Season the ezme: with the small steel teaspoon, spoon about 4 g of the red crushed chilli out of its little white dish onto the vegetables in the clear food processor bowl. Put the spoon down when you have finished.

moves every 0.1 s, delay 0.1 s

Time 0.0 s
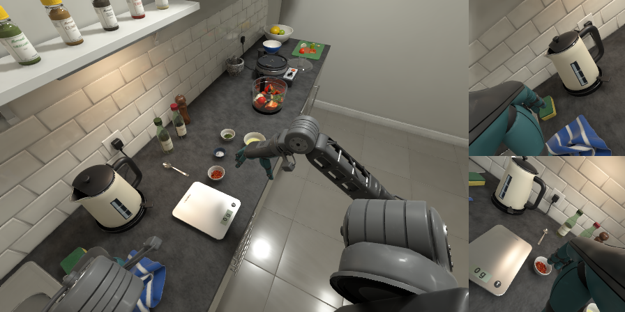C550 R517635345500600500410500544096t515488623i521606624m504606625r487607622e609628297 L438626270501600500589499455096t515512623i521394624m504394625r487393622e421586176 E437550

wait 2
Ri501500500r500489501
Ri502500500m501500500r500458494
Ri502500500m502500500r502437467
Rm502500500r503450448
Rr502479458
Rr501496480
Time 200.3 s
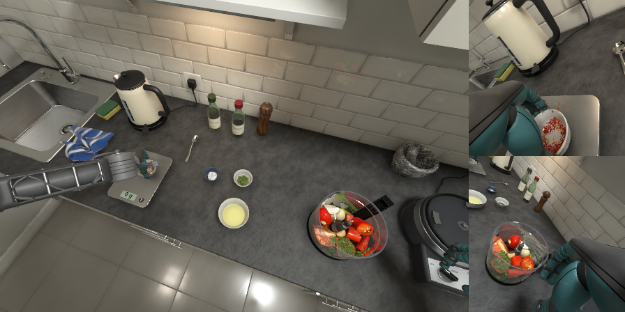C558 R615619250500600500471500596031t515524625i524570626m506570626r490540566e608622158 L418670341500600499535499406065t515490624i523407627m506416625r490457556e371574262 E508558

hold
hold
hold
hold
hold
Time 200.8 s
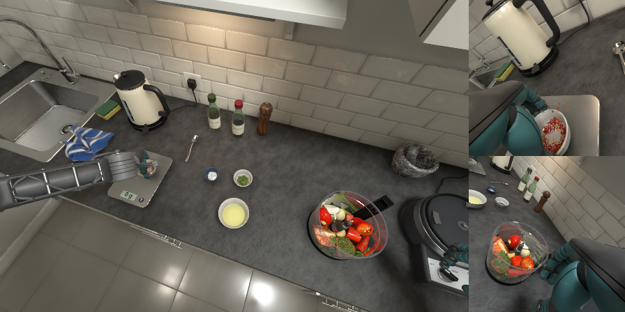C558 R615619250500600500471500596031t515524625i524570626m506570626r490540566e608622158 L418670341500600499535499406065t515490624i523407627m506416625r490457556e371574262 E508558

hold
hold
hold
hold
hold
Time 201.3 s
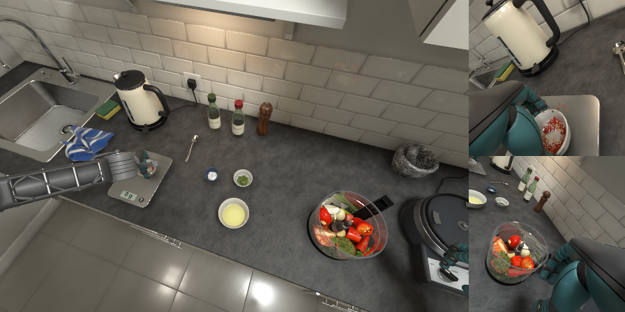C558 R615619250500600500471500596031t515524625i524570626m506570626r490540566e608622158 L418670341500600499535499406065t515490624i523407627m506416625r490457556e371574262 E508558

hold
hold
Lt500489499
hold
hold
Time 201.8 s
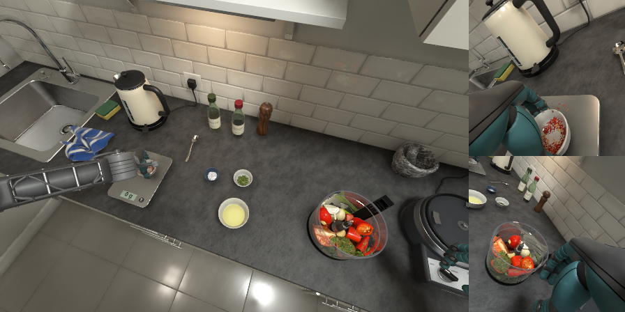C558 R615619250500600500471500596031t515524625i524570626m506570626r490540566e608622158 L418670341500600499535499406065t515491624i523407627m506416625r490457556e371574262 E508558

hold
hold
hold
hold
hold
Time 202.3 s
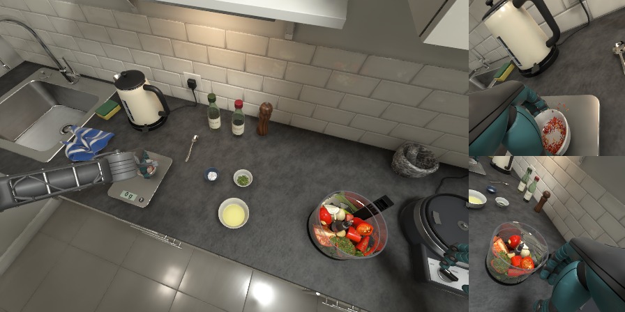C558 R615619250500600500471500596031t515524625i524570626m506570626r490540566e608622158 L418670341500600499535499406065t515491624i523407627m506416625r490457556e371574262 E508558

hold
hold
hold
hold
hold
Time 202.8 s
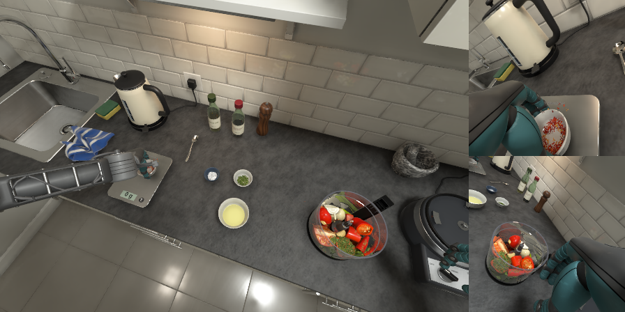C558 R615619250500600500471500596031t515524625i524570626m506570626r490540566e608622158 L418670341500600499535499406065t515491624i523407627m506416625r490457556e371574262 E508558

hold
hold
hold
hold
hold
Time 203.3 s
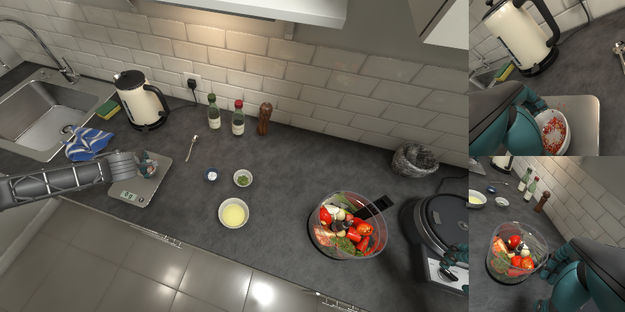C558 R615619250500600500471500596031t515524625i524570626m506570626r490540566e608622158 L418670341500600499535499406065t515491624i523407627m506416625r490457556e371574262 E508558

hold
hold
hold
hold
hold
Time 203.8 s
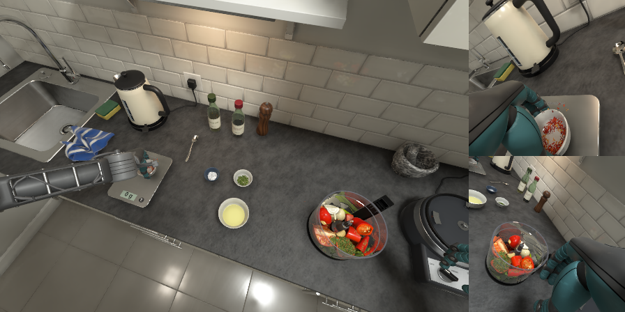C558 R615619250500600500471500596031t515524625i524570626m506570626r490540566e608622158 L418670341500600499535499406065t515491624i523407627m506416625r490457556e371574262 E508558

hold
hold
hold
hold
hold
